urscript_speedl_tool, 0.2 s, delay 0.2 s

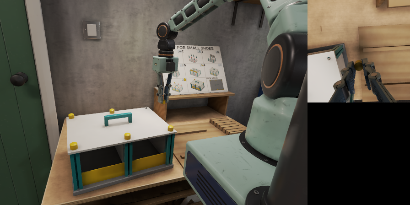R 54 249 785, 0 100 -1, 87 0 50, 18. Base. Camera 453, 1 33 94, 100 -4 0

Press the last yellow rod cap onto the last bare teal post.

speedl(in_tool([0.038, -0.109, -0.009, 0.01, 0.01, 0.01]), a=5)
rq_move(255)
set_base([0.000, 0.000, 0.00])
